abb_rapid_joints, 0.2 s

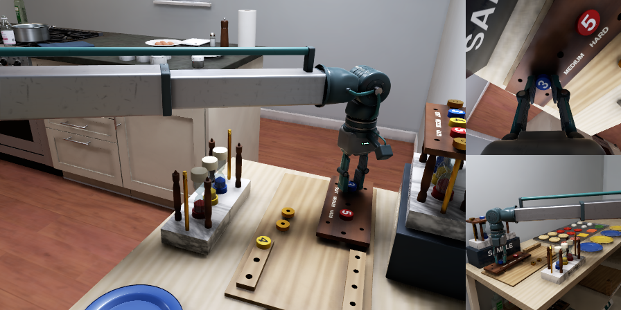R joints -36 89 273 273 0 -89 84, 866 590 56, 0 0 -100, -75 -66 -1, 26. Torso joints 692. Base. Camera 936 -220 488, -37 82 -43, 91 42 1
MoveAbsJ [-35.8,88.9,272.7,272.7,0.1,-88.6,84.4], vmax, fine, tool0;
g_MoveTo 26.2;
Set_torso [692.5];
Set_base [0.0,0.0,0.0];

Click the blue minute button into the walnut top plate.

MoveAbsJ [-35.8,88.5,272.6,272.6,0.2,-88.0,84.4], vmax, fine, tool0;
g_MoveTo 15.2;
